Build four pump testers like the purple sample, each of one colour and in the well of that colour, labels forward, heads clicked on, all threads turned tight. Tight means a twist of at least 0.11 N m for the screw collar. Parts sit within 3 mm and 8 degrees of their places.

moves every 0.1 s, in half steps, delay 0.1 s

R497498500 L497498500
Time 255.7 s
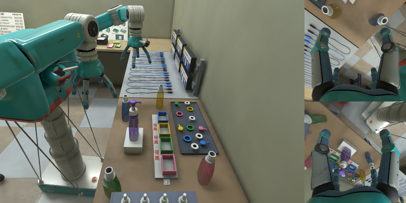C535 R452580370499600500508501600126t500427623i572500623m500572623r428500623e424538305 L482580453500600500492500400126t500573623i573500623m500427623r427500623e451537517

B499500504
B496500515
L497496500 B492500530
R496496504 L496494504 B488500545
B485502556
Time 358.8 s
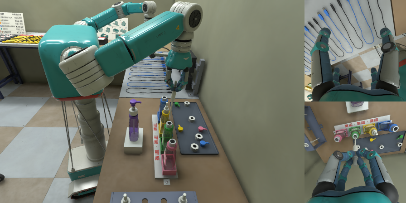C535 R522570372499600500580501560008t500489623i512500624m500511622r487500624e464544338 L496580536499600500530500405126t500573623i573500623m500427623r427500623e443537584

R500510497
R503524497r537499469
R503530497
R500536500
R497550500
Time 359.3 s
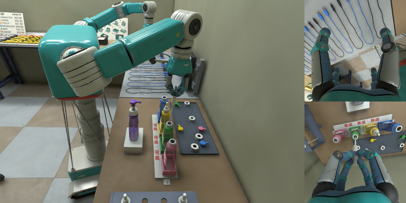C535 R522577371499600500580501560008t500489623i512500624m500511622r487500624e462544338 L496580536499600500530500405126t500573623i573500623m500427623r427500623e443537584

R496566498
R497576500
R497574500
R497560500
R497548500m500473480r537499469
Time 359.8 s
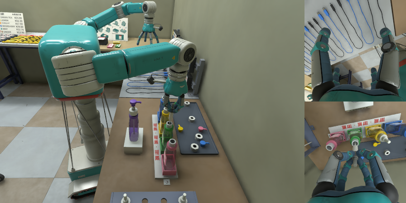C535 R522597371499600500580501559008t500489623i512500624m500511622r487500624e459544336 L496580536499600500530500405126t500573623i573500623m500427623r427500623e443537584

R497542500
R497540503
R499536501
R497532500
R497518500
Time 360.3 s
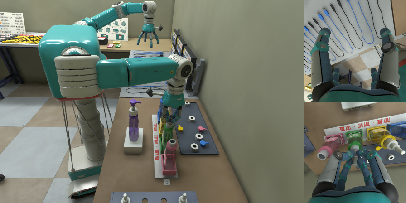C535 R522608372499600500581501559008t500489623i512500624m500511622r487500624e460546336 L496580536499600500530500405126t500573623i573500623m500427623r427500623e443537584

hold
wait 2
Rt500513493i480499488m500485492r522499487
Rt500499500i499500500m500499500r501500500
Rt500498500i502500500m500501500r498500500
Rt500497500i503500500m500502500r497500500
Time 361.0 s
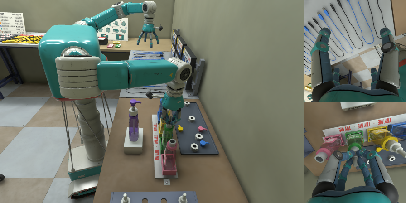C535 R522609372499600500581501559011t500488623i513500624m500512623r487500624e460546336 L496580536499600500530500405126t500573623i573500623m500427623r427500623e443537584

Rt500497500i505500500m500503499r496500500
Rt500493500i508500500m500508500r492500500
Rm500507500r493500499
Ri504500500r496500499
Ri501500499
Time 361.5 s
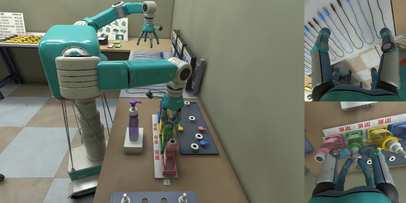C535 R522609372499600500581501559026t500480623i520500624m500519623r480500624e460546336 L496580536499600500530500405126t500573623i573500623m500427623r427500623e443537584

hold
R500482500
R500456500
R499442496501502499500
R499444487501506499500
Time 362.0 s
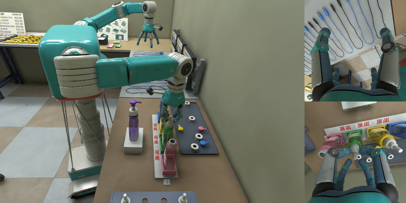C535 R522601371499600501581500559028t500480623i520500623m500521623r479500623e459544336 L496580537499600500530500405126t500573623i573500623m500427623r427500623e443537584

R500460462500508500500
R503480429499510499500
R503492400500514500500
R504498386500516500500
R506500379500516500500
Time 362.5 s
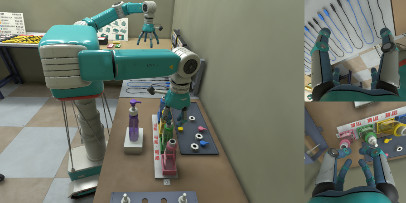C535 R523596351499600501587500549028t500480623i520500623m500521623r479500623e453539335 L496580536499600500530500405126t500573623i573500623m500427623r427500623e443537584

R504502377499516499500
R504502380499516499500
R504502380499516501500
R503502381499514501500
R504502383499514499500
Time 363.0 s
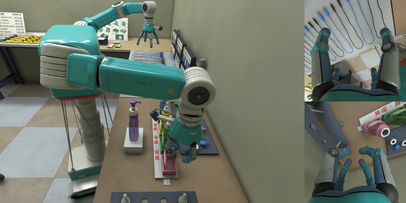C535 R524597318500600501593500536028t500480623i520500623m500521623r479500623e455542335 L496580536499600500530500405126t500573623i573500623m500427623r427500623e443537584

R502502401499514499500
R500502429499510501500
R502498458499506501500
hold
hold
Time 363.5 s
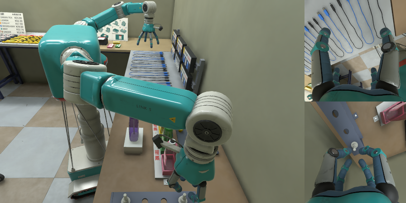C535 R525598301499600501596500529028t500480623i520500623m500521623r479500623e462550336 L496580536499600500530500405126t500573623i573500623m500427623r427500623e443537584

hold
R499498499
R499512499
R499534499
R499548499
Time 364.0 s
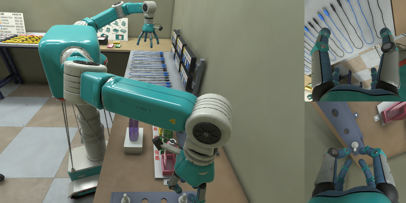C535 R525602301500600501596500529028t500480623i520500623m500521623r479500623e462550336 L496580537499600500530500405126t500573623i573500623m500427623r427500623e443537584

R499550499
R499544499
R499536501
R499524501
hold
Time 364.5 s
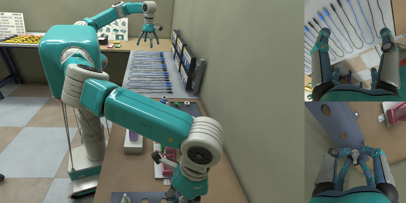C535 R525613301500600501596500529028t500480623i520500623m500521623r479500623e462553335 L496580536499600500530500405126t500573623i573500623m500427623r427500623e443537584

hold
hold
Rt500506500i496500501m500496501r505500500
hold
Rt500506500i495500500m500495500r506500500
Rt500506500i494500500m500494500r506500500
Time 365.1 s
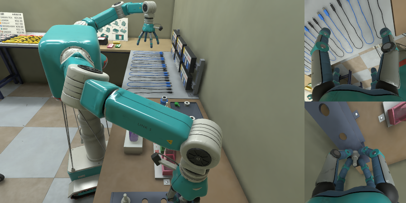C535 R525613301500600501596500529019t500485624i517500624m500517624r484500623e462553335 L496580536499600500530500405126t500573623i573500623m500427623r427500623e443537584

R499498499t500506500i494500500m500494500r506500500
Rt500506500i494500500m500494500r506500500
Rt500501499i493500499r506500499
Rt500506497i492500496m500491496r508500496
R500500500501500499500t500516490i480500487m500478486r521500486
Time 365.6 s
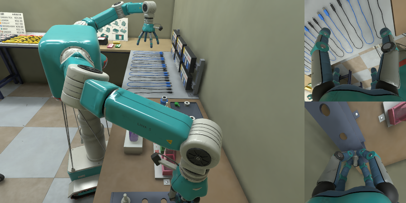C535 R525613301500600501596500529011t500489624i512500625m500513625r487500625e462553335 L496580536499600500530500405126t500573623i573500623m500427623r427500623e443537584

Rt500524484i469500476m500468475r532500475
R500482500t500525482i466500472m500465471r535500471
R499452501
R497418500i469500474m500466472r532500474
R497390500i469500475
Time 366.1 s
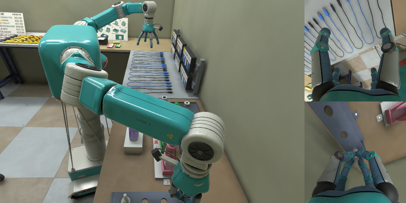C535 R525604301500600501596499529008t500491623i510500623m500512624r489500623e461550335 L496580536499600500530500405126t500573623i573500623m500427623r427500623e443537584

R497378500
R497382500
R497402506
R496432517
R495456539
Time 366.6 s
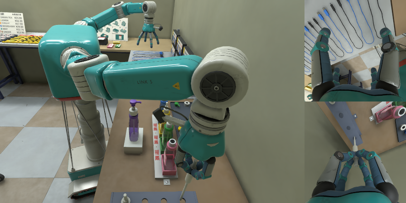C535 R525576303501600501596499529008t500491623i510500623m500512624r489500623e467547339 L496580537499600500530500405126t500573623i573500623m500427623r427500623e443537584

R495470569
R494478597
R493482614
R493484623
R494488624
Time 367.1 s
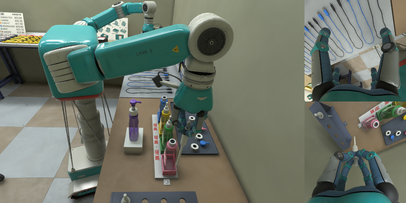C535 R523571329500600500596500529008t500491623i510500623m500512624r489500623e455540336 L496580536499600500530501405126t500573623i573500623m500427623r427500623e443537584

R494492609
R495494583
R496498552
R499498523
R498498504500500500500
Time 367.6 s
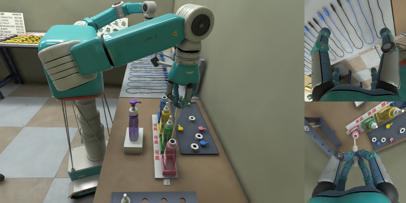C535 R522570348500600500596500529008t500491623i510500623m500512624r489500623e455540336 L496580536499600500530500405126t500573623i573500623m500427623r427500623e443537584

R499498499
hold
R501502499
R504516499
R504528499
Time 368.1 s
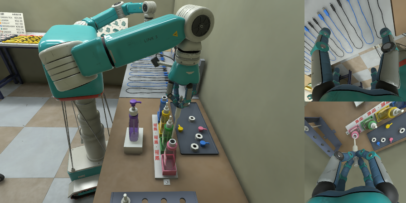C535 R523572348500600500596500529008t500491623i510500623m500512624r489500623e455540336 L496580536499600500530500405126t500573623i573500623m500427623r427500623e443537584

R501530499
R499538499
R496554498
R496570498
R496576498
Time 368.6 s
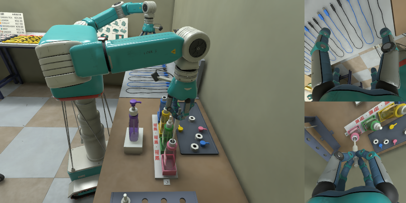C535 R523586348499600500596501529008t500491623i510500623m500512624r489500623e452539336 L496580536499600500530500405126t500573623i573500623m500427623r427500623e443537584

R494572500
R494558500
R497546500
R499542499
R497540500t500524482i470500476r531500475
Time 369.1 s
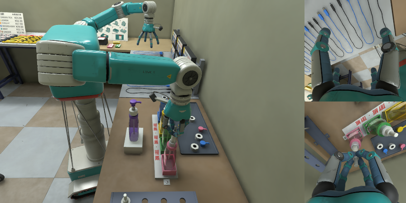C535 R522602348499600500596500528008t500491623i510500623m500512624r489500623e452539335 L496580536499600500530500405126t500573623i573500623m500427623r427500623e443537584

R496536498
R497528500
R497514500
hold
hold
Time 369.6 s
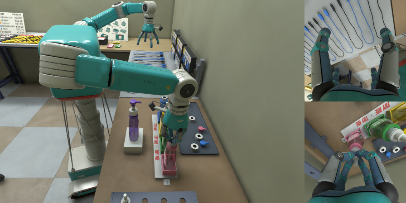C535 R522609348499600500596500528008t500491623i510500623m500512624r489500623e453540335 L496580536499600500530500405126t500573623i573500623m500427623r427500623e443537584

hold
R500498500t500515490i480500487m500477485r521500487
Rt500503498i496500498m500496498r504500498
Rt500499500i501500500m500501500r499500500
Rt500498500i502500500m500502500r498500500
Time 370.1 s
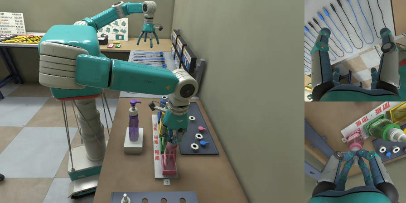C535 R522609348499600500596500528011t500489623i512500623m500514624r488500624e453540335 L496580536499600500530500405126t500573623i573500623m500427623r427500623e443537584

Rt500497500i503500500m500503500r497500500
Rt500494499i506500499m500505499r495500499
Rt500491499i508500499m500507499r492500499
Rt500493500i506500500m500505499r494500500
hold
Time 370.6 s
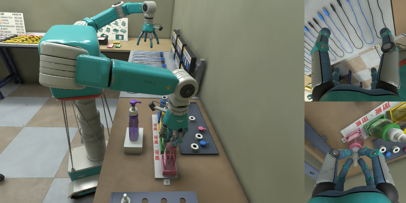C535 R522609348499600500596500528026t500481622i519500623m500520623r481500623e453540335 L496580536499600500530500405126t500573623i573500623m500427623r427500623e443537584

Rm500501500
R497486500
R499460499500498500500
R497442497501494499500
R492444491501486499500
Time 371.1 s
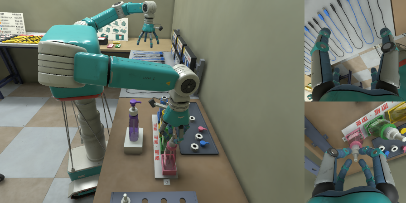C535 R522602348500600501595500530028t500479623i520500623m500521623r480500623e451539335 L496580536499600500530500405126t500573623i573500623m500427623r427500623e443537584

R481456474500476500500
R460476444499466501500
R443490420500458500500
R433498406500454500500
R428502400500452500500e445478505
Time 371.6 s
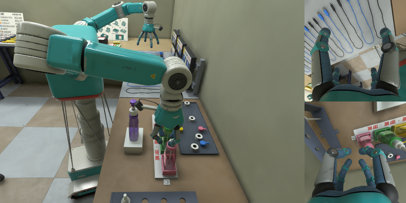C535 R510597332500600501580500560028t500479623i520500623m500521623r480500623e440530337 L496580536499600500530500405126t500573623i573500623m500427623r427500623e443537584

R428504400500450500500
R428504400500450500500
R428502400499450501500
R437502414497454500500
R453502434500466500500
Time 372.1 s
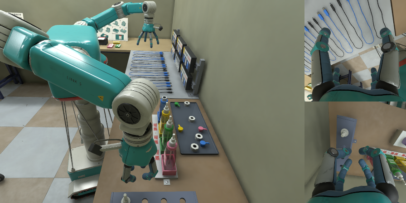C535 R492598306500600501546499589028t500479623i520500623m500521623r480500623e429529337 L496580536499600500530500405126t500573623i573500623m500427623r427500623e443537584

R471500459500478500500
R487500482
hold
hold
R499522499
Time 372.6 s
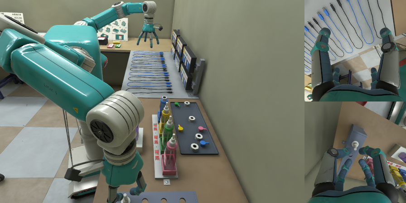C535 R488599300500600502537498593028t500479623i520500623m500521623r480500623e428529337 L496580536499600500530500405126t500573623i573500623m500427623r427500623e443537584

R497546500
R497552500
R497546500
R500538500
R500532500
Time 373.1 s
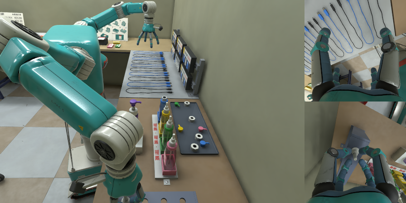C535 R488611300500600501538499593028t500479623i520500623m500521623r480500623e430532335 L496580536499600500530500405126t500573623i573500623m500427623r427500623e443537584

R500518500
hold
hold
Rt500504500i496500500m500496500r504500500
Rt500505500i495500500m500495500r505500500
Ri495500500m500495500r505500500
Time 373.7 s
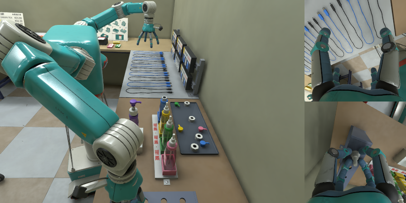C535 R488614300500600501538499593023t500482623i518500623m500519623r482500623e431532335 L496580536499600500530500405126t500573623i573500623m500427623r427500623e443537584

Rt500505500i495500500m500495500r506500500
Rt500505500i495500500m500495500r506500500
Rt500505500i495500500m500495500r506500500
Rt500505500i495500500m500495500r506500500
Rt500501500i497500499m500498499r503500499
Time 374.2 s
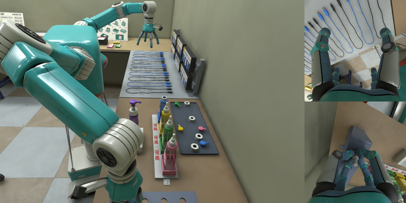C535 R488614300500600501538499593012t500488624i513500624m500513624r488500625e431532335 L496580536499600500530500405126t500573623i573500623m500427623r427500623e443537584

Rt500509494i485500491m500485491r516500490
Rt500518487i473500480m500474481r527500479
R497494500t500523483i466500472m500467473r534500471
R497466500m500469476r534500472
R497434500t500521485
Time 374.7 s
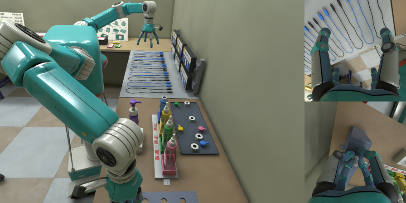C535 R488611300500600502537498593008t500490622i513500624m500511622r488500624e430532335 L496580536499600500530501405126t500573623i573500623m500427623r427500623e443537584

R499404499
R499384499
R497380500
R497390503
R500418508
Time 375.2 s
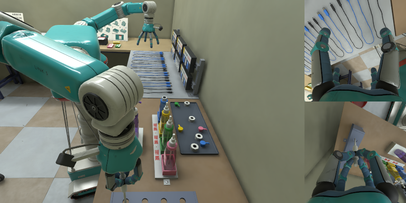C535 R487582300500600501537499593008t500490622i513500624m500511622r488500624e426527338 L496580536499600500530500405126t500573623i573500623m500427623r427500623e443537584

R503446521
R512468554
R519482586
R522488607
R524492616500500500500
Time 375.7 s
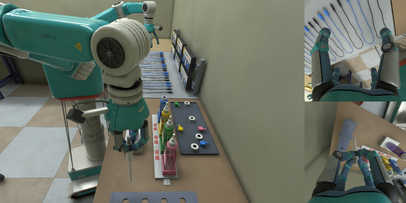C535 R491574318500600501537500593008t500490622i513500624m500511622r488500624e423523341 L496580536499600500530501405126t500573623i573500623m500427623r427500623e443537584

R524494619e499500499
R524494619e507506493
R526494617501500499500
R526494617
R524492619
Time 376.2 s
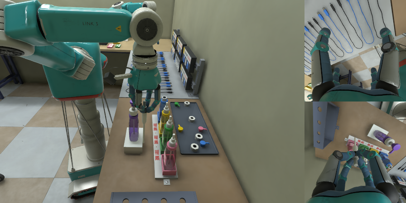C535 R498573350500600500537500593008t500490622i513500624m500511622r488500624e427523340 L496580536499600500530501405126t500573623i573500623m500427623r427500623e443537584

R523494617
R524494619
R524494616
R522494599
R518496576503500500500
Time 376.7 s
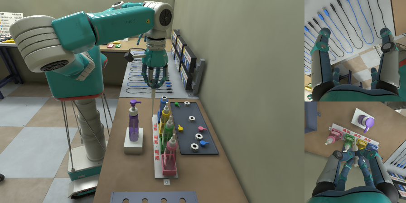C535 R505571381500600499537501593008t500490622i513500624m500511622r488500624e450535337 L496580537499600500530500405126t500573623i573500623m500427623r427500623e443537584

R517496566e620602510
R521494570i466500471m500470477r534500471e612572533
R527492583e597532550
R531494588e582502560
R535494592e576492569
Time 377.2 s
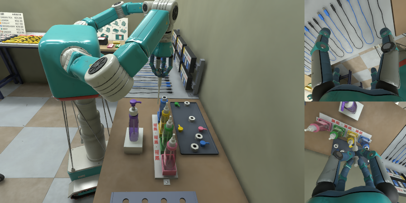C535 R512571401500600499536501593008t500490622i513500624m500511622r488500624e479550346 L496580537499600500530500405126t500573623i573500623m500427623r427500623e443537584

R540494594e572494573
R531496575500500500500e551492559
R519500548e525486537
R508498520e508488515
hold
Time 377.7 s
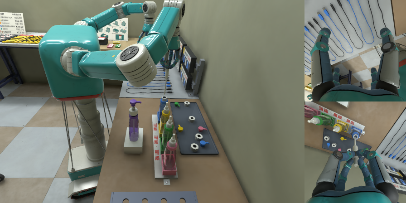C535 R520570418499600499537501593008t500490622i513500624m500511622r488500624e491547360 L496580537499600500530500405126t500573623i573500623m500427623r427500623e443537584

R497498500
hold
R499500499
R499510499e495498494
R497522500e489494488
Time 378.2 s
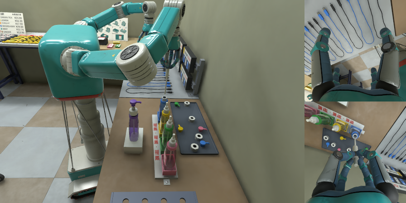C535 R520572418500600499537501593008t500490622i513500624m500511622r488500624e491547359 L496580536499600500530500405126t500573623i573500623m500427623r427500623e443537584

R497530500e488494487
R497534500t500520486i465499470m500471478e488494487
R499548499e491504487
R499566499
R499576499
